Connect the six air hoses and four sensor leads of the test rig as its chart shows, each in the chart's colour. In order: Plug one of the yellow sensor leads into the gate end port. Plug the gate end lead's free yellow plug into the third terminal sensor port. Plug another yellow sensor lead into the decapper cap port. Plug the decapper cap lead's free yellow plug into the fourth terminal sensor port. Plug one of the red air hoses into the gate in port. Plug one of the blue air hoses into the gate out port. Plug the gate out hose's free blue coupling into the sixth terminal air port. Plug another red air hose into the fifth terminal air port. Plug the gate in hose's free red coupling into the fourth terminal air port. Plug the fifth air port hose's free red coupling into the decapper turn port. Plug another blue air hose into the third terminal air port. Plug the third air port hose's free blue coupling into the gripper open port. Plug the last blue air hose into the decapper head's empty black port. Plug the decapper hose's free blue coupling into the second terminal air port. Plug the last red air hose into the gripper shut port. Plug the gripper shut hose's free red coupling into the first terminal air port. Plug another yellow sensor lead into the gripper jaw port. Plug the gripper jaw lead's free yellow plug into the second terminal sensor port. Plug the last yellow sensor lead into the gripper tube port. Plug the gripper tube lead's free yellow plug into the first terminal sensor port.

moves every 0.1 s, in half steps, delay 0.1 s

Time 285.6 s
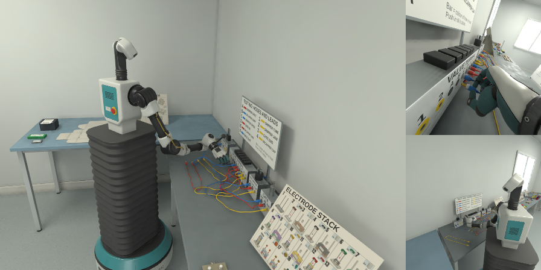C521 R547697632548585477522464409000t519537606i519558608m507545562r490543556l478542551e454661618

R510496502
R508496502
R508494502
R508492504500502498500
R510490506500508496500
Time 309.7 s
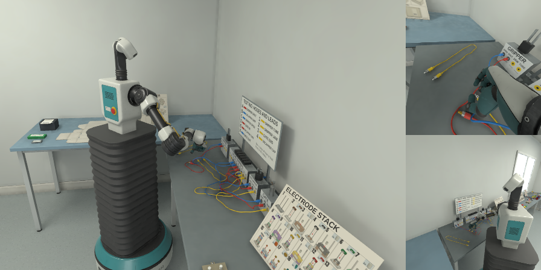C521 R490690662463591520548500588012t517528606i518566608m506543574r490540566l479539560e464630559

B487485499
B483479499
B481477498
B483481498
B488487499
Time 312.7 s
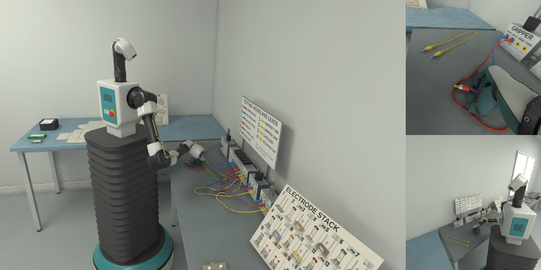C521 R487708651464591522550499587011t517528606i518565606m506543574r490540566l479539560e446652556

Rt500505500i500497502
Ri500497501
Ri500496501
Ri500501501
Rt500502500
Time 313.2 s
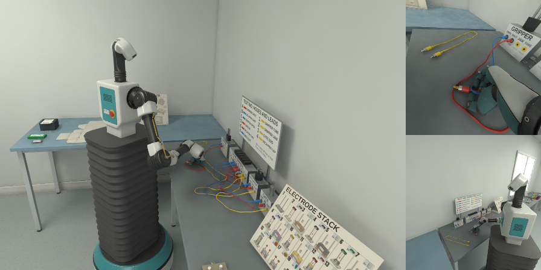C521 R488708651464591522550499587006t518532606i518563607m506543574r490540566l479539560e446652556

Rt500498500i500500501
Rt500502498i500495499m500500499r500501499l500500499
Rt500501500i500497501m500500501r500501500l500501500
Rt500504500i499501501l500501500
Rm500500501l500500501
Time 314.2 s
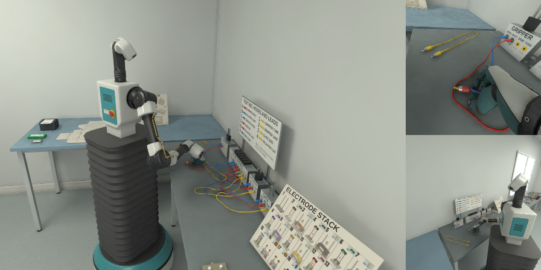C521 R487709651464591522550499587001t517537606i518563606m506543575r490541566l479539560e446652556

Rt502516489i503484492r500500497l501500497
Rt503519488i504482490m500500497
Ri503484491m500500497r500500497l501501497
Rt503514492i503486493m500500497r500500497
Rt502511495i502488495m500500497l500500498
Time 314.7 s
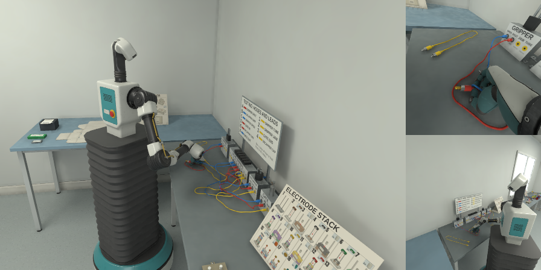C521 R487709651464591522550499587000t517543602i519558604m506543570r490541562l479540556e446652556

Rt502508496i502490496m500500497r500500497l500500498
Rt502507497i501491497m500500497l500500498
Rt501505498i499493498m500501498r499501498
Rt501502500i499496499r499501500l500501500
Rt501500501i500498500m500500502r500501501l500500501
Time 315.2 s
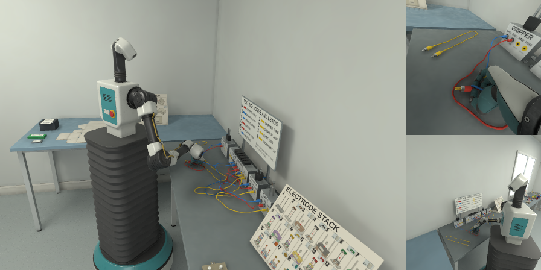C521 R487709651464591522550499587000t517542604i519557606m506544566r490541559l479540553e446652556

Rt501501500r500500502l500500502
Rm500499503r500500502l500499502
Rm500500502r500500502
R500500500m500500502l501500501
R500494500r500500501l501500501
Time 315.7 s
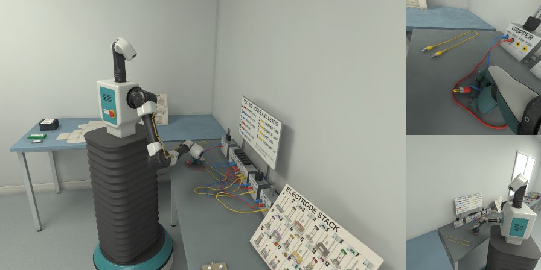C521 R487708651464591522550499587000t517541605i519557606m506544570r490541562l478540556e446652556

R500486500
R500478500
R498466502i500498499
R498454502
R498440502
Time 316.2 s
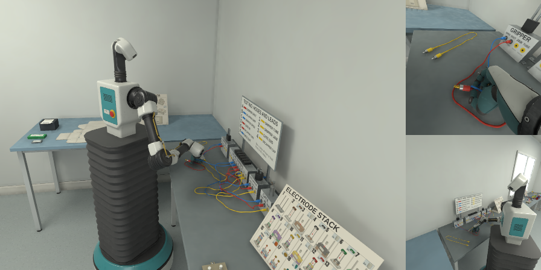C521 R487704651463591521550500587000t517541605i519557607m506544570r490541562l479540557e449649553

R500428502
R498428502
R498438502
R498456504
R498474504
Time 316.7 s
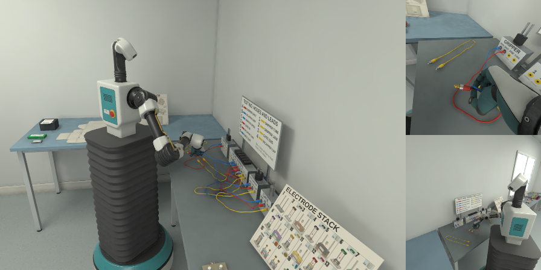C521 R487689651463591521550500587000t517541605i519557607m506544570r490541562l479540557e461636546

R496486504
hold
hold
hold
R500502512
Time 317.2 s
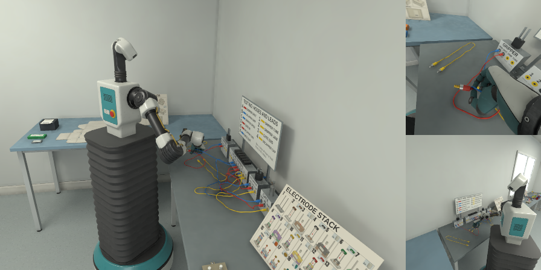C521 R487687651463590521550500587000t517541605i519557607m506544570r490541562l479540557e462634545

R503508524498500498500
R505522542498494498500
R508538556498488498500
R509554574500482498500
R509562580500480498500
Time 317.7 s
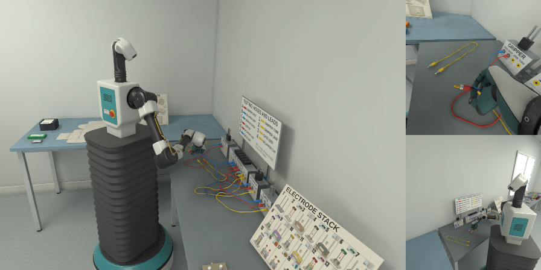C521 R489694661462591518544500590000t517541605i519557607m506544571r490541562l479540557e452654563

R498564570498480498500
R488562552498482498500
R479550531500488498500
R479536517
R482520507500498500500
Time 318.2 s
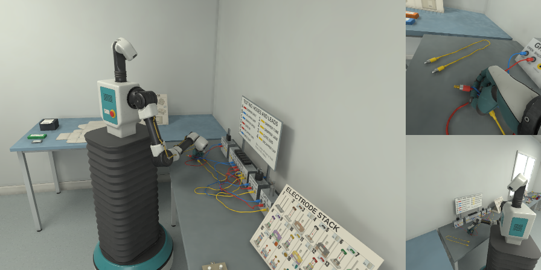C521 R487708672461591513532500595000t517540605i519556605m506544571r490541562l479540557e445664584

R486510504
Rt501498500i499504502m500500501r500499501l500500501
Rt500489501i498512503m500500502r500500502l500500502
Rt500485500i497518503r500499503l500499502
Rt500483501i497519504m500500502r500500502l500500502
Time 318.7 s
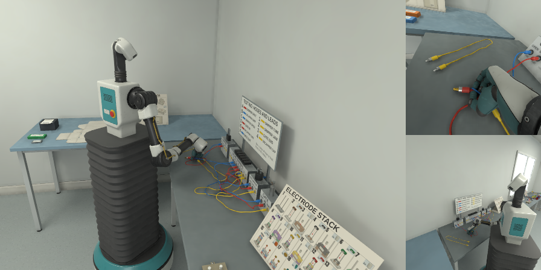C521 R486709672460591513531500595005t517532606i519560604m506544572r490541564l479539558e444664585

Rt500484501i497518504m500500502r500500502l500500502
Rt500487501i498516504m500500502
Ri499503500
Rt500496500
Rt500508498i501490498m500500498r500500498l501500498
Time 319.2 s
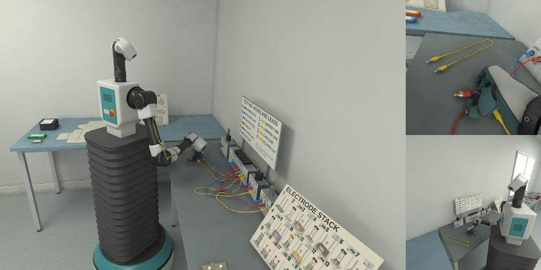C521 R485709673460591513531500595028t517517607i516577607m506544575r490540566l478539560e444664585

Rt501517495i503483494m500500497r500500497
Rt501524492i504478490l501500497
Rt499497501i499505502m500500501r500500502l500500501
R500496500t498488504r500500502
R500494500t498481505
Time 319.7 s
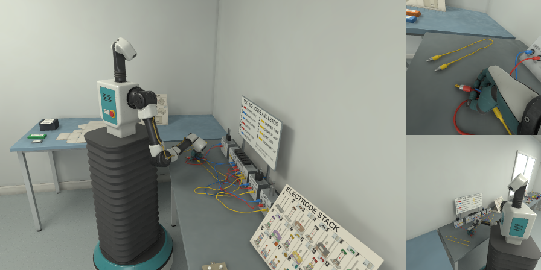C521 R485709672460591513531500595014t517527605i517568606m506544573r490540565l479539559e443664585

Rt498487503m500500501r500500501
R498496500t499492501
R498494500t500495501
R500490500t501497500
R502478500t500501500
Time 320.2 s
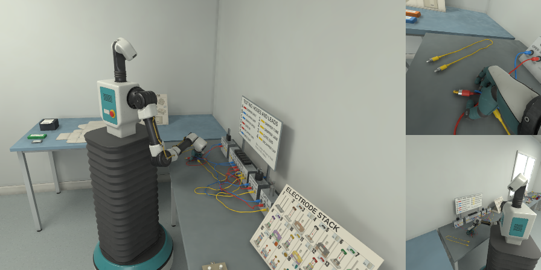C521 R486708672460591513531500595030t516514608i517573607m506544574r490540566l479539560e444664584

R504464500t500505499
R504454500t500506499
R506454500
R504464500
R502474500
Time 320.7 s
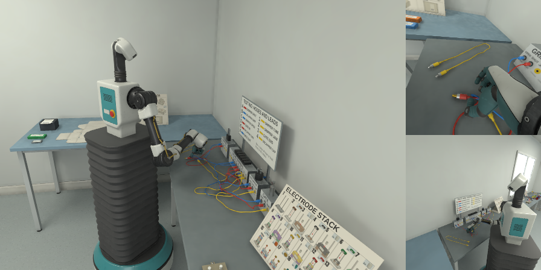C521 R487699672460591513532500595024t517520607i517573607m506544574r490540566l479539560e447662582

hold
R498492502
hold
hold
hold
hold
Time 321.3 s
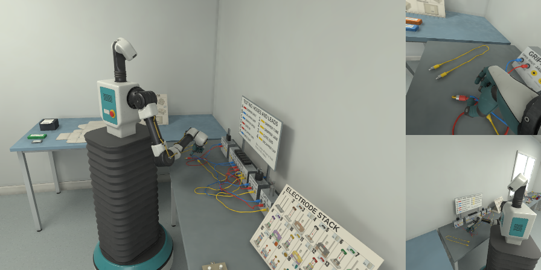C521 R487698671460591513532500595024t517520607i517573607m506544574r490540566l479539560e448662582

hold
R498498500
hold
R498498500
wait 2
R500498498
R500498496 B501501500
R500498492 B503503500
R502498488 B505506500
R501498484 B506507500
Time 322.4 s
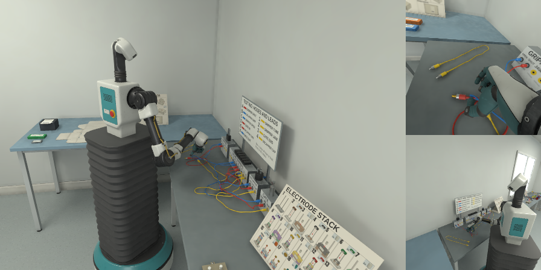C521 R487698671460591513532500595024t517520607i517573607m506544574r490540566l479539560e449661581

R503498480 B507508500
R503498476 B508510500
R507498472 B509511501
R505498470 B510512501
R507498468 B510512500
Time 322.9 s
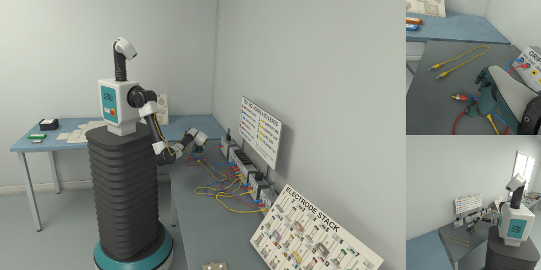C521 R487698671460591513531500595024t517520607i517573607m506544574r490540566l479539560e451657579

R505500468 B510512500
R505498468 B510512500
R507498466 B511513500
R507498468 B510512500
R505498472 B509511501
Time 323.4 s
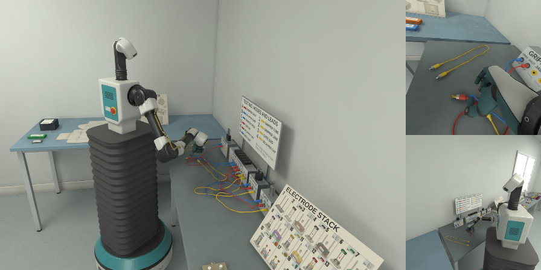C521 R487698671460591513531500595024t517520607i517573607m506544574r490540566l479539560e455649576

R503498474 B508510501
R503498476 B508509500
R503496480 B507507500
R502498486 B505506500
R502498490 B503504500
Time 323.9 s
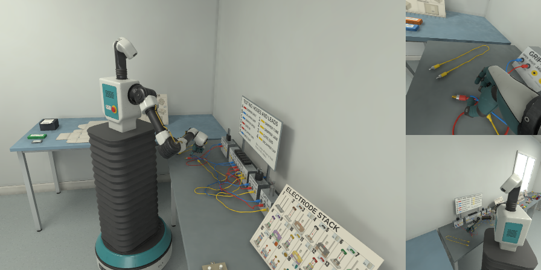C521 R487698672460591513531500595024t517520607i517573607m506544574r490540566l479539560e458642575

B502503500
R498496498
hold
hold
hold
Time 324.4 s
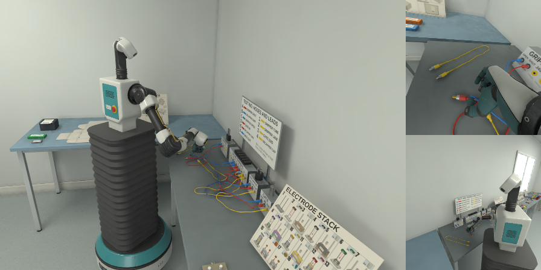C521 R487698671460591513531500595024t517520607i517573607m506544574r490540566l479539560e458640575

R498488502t500503500i500495500
R498478502500498500500
R498464502498488496500t500503500
R500462498498478494500t500503500i500496500
R502480492498470490500t500503500
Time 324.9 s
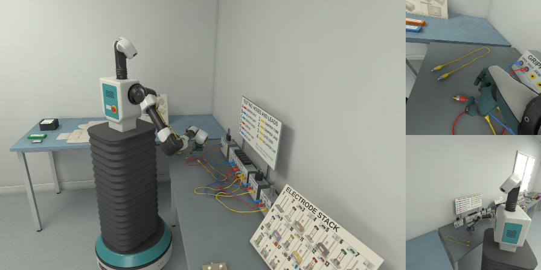C521 R487692671462592508522500597017t517524607i517567608m506544574r490540566l479539560e463636574

R502508486500470490500t500503500i500498500
R496528488500476492500t501503500
R492528496500484496500t501502499i501496499m500500499r500500499l500500499
R490520502t501502500i500499500m499500500r499500500l500499500
R492512502t500504498i501495498m500500499r500500499l500500499
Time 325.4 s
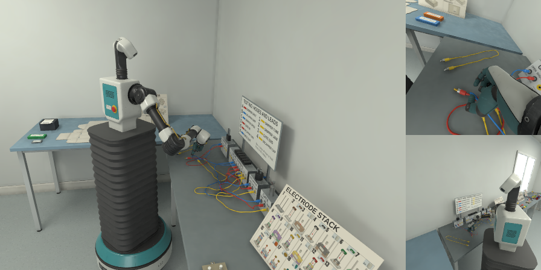C521 R486697669465594503507500600011t518528606i518564607m506544574r490540566l479539559e461639576

R496506502t500500501i500502500m500500501r500500501l500500501
hold
R498500502t500498501i499503501
hold
hold
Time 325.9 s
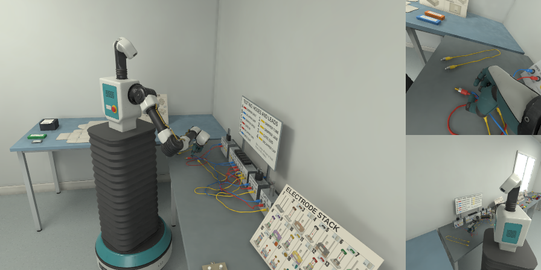C521 R486698669465594503508500600012t517528607i517566607m506544574r490540567l478539560e460640577

hold
R490508504500500504500
R482522505500500508500
R478536505500500510500
R482542505500500510500
R488538504500500508500
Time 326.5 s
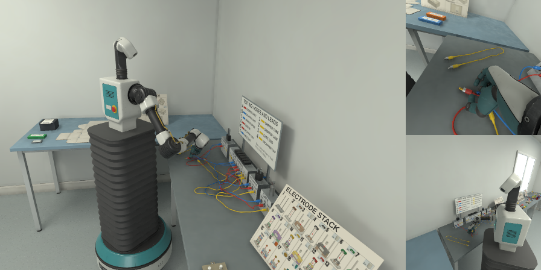C521 R482704669460592503508500600012t517528607i517566607m506544574r490540566l478539560e456646580

R494532502
R498520502
R500510502
hold
hold
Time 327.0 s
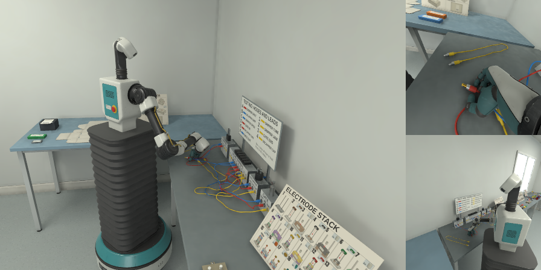C521 R482709669458591503507500600012t518528606i517566607m506543574r490540567l478539560e453649583

hold
Rt499505500i500496500
hold
Ri500495500
Ri500495500
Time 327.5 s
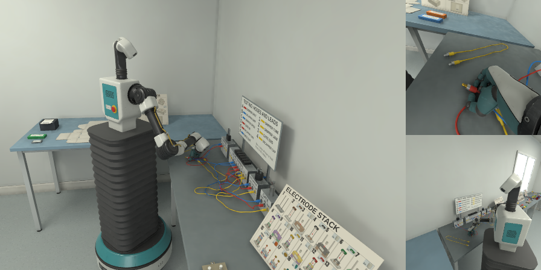C521 R482709669458591503507500600007t518531606i518562608m506543574r490540567l478539560e453649583

hold
Rt499498500i500495500
Rt499497500i500495500
hold
Rt500508497i501494496m500500499r500500498l501500498
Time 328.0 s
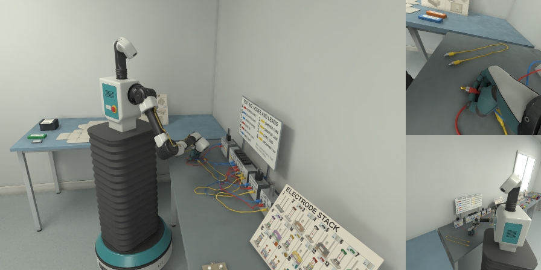C521 R482709670458591503507500600005t518530606i519556608m506543574r490540567l478539560e453649583

Rt502517493i503487491m500500497r500500497
Rt502524488i504482486m500500497l501500497
Rt502522488m500500497r500500497l501500497
Rt502522487i504481487m500500497r500500497
Rm500500497r500500497l500500498
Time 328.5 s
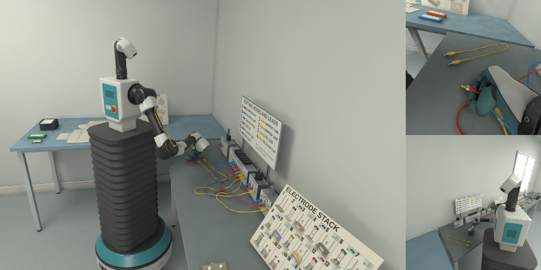C521 R482709669458591503507500600000t519534605i519556606m506544570r490540562l479539556e453649583

Rm500500497r500500497l500500498
Ri504480487m500500497r500500497l500500498
hold
Rt502522486m500500497r500501497l500501498
hold
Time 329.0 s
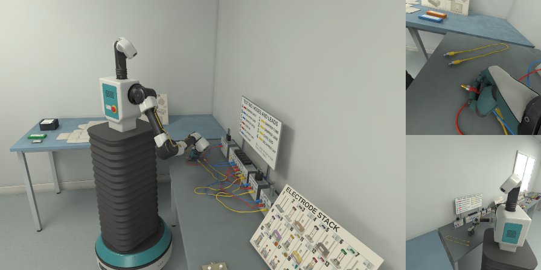C521 R482709669458591503507500600000t519535606i519556607m506544566r491540559l479540553e453649583

hold
R498496502m500501498r499501499l500501499
R498490502
R498482502t502520487i504480487l500501499
R498476500t501516491i503484491m500501499r500501498l500501498
R500466500t501512494i503487494m500501498
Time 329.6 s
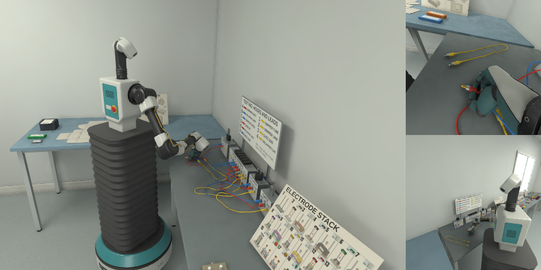C521 R482707669458591503507500600001t518535606i519556608m506545563r490542556l478542551e454648581

R500452500t501511495i502489495m500501499r500501499
R506440500i503488494r500502500
R514434492m500499501r500501500
R524442487
R527456481
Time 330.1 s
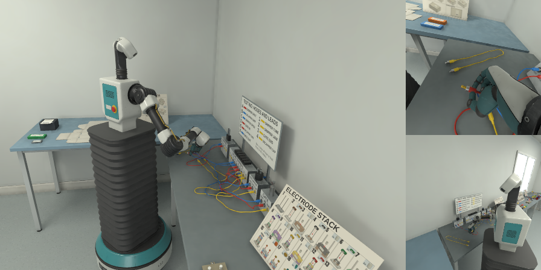C521 R484695668458591503508500600001t518534607i518556609m506545562r490543555l478542550e465634574

R523474485
R516484491
R506494498
hold
hold
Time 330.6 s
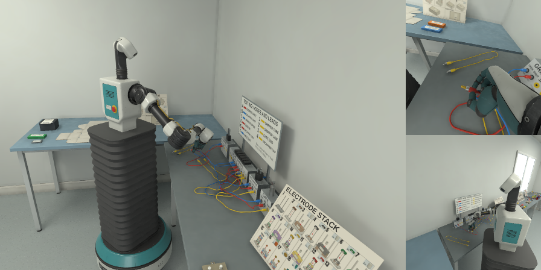C521 R488690665458591503508500600001t518534607i518556609m506545562r490543555l478542550e470626572

hold
hold
hold
R510492498494506498500
R522488493488514496500
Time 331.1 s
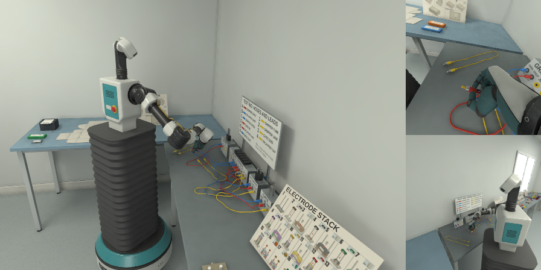C521 R488691665458591503508500600001t518534607i518556609m506545562r490543555l478542550e471626572

R534486489480528497500
R538488491476540497500
R542490493474554495500
R546492494478562491500
R548494494482570487500t501513493i503487492l500500501
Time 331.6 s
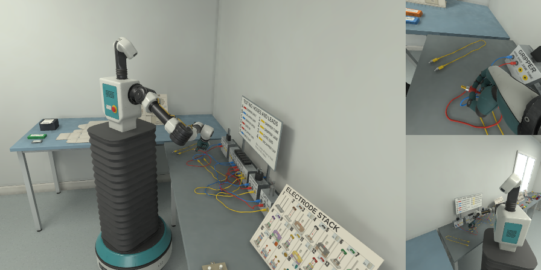C521 R498688662462593500543518589001t518534607i518556609m506545562r490543555l478542550e473620570

R548496494487574482500t501515491i503485490
R548498490493578480500t502517490i504483489
R548498486497578478500t502519488i504481487
R545498478501576478500t503521487i505480486
R545496474503576476500t503523485i505478484
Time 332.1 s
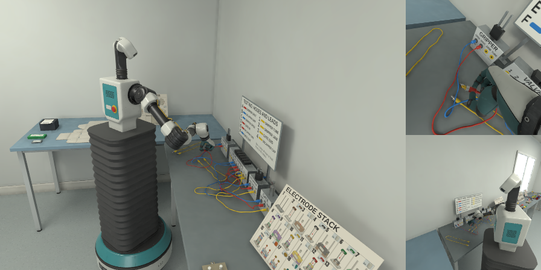C521 R510688660478597512585513551001t518534606i519556608m506545562r490543555l478542551e463630569

R543496466507576476500
R541496465509576476500
R539498459509576476500
R536500457509576476500
R534504457507574476500
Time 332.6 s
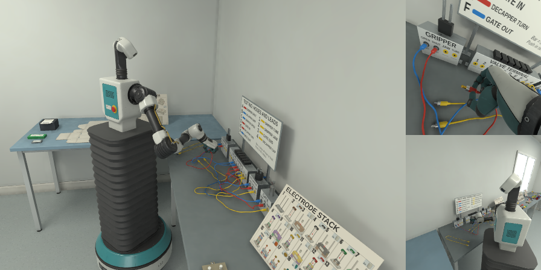C521 R521687652509597523599493491000t518535606i519556608m506545562r490543555l478542551e448646575

R532506457507576476500
R533510461505576476500
R531514465503578476500
R531518475499578478500
R529522483497578480500
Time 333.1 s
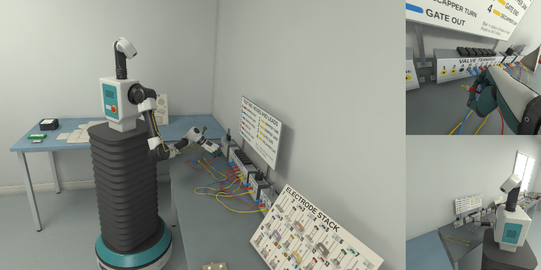C521 R531689641540591512572477435000t518535606i519556608m506545562r490543555l478542551e440660594

R532524493493574482500
R534524499491568484500
R536518505492558488500t502519489i504482488
R534516507494546490500t502516491i503484490
R530512507496532494500t501512494i502488493m500501499l500500499
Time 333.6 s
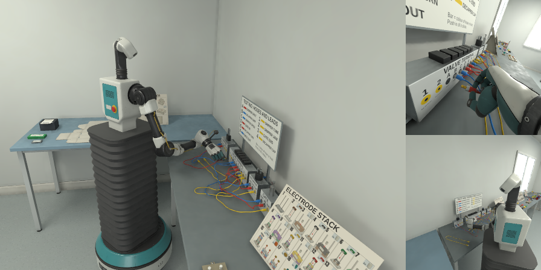C521 R540694639550584481523466409001t518535606i519556608m506545562r490543555l478542551e448662622

R524510505496520498500t501511494i502489493m500501500
R516506503498512500500l501500500
R510502502500508500500t502512494m500500501
R504500502
hold
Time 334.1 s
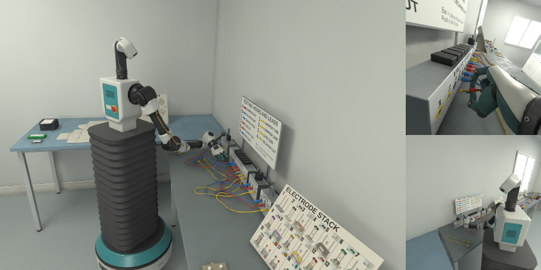C521 R545697639549583472509464407001t516534606i526554608m506546563r490543555l478542550e454660630

hold
R498496500t505512493i496489493
hold
hold
Rt503512494i502489494
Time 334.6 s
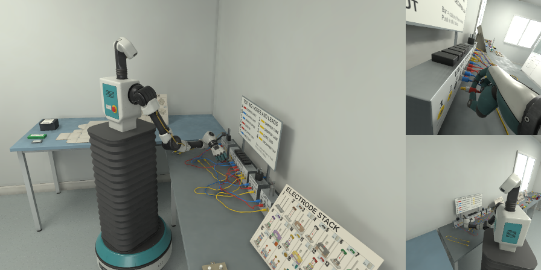C521 R545697639549583473509464407001t519534606i518556608m506546563r490543555l478542550e454660630

hold
hold
R498494500
hold
hold
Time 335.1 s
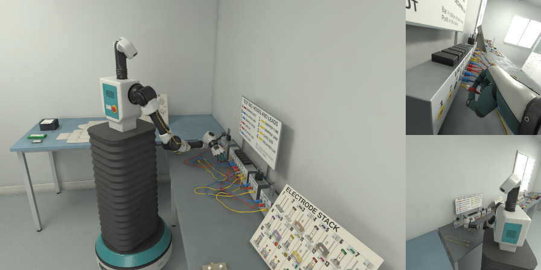C521 R545697639549583473509464407002t520534606i518556609m506546563r490543555l478542550e454660630

hold
R500498502500492502500
R504498506498484506500
R508498506498486506500
R510496504
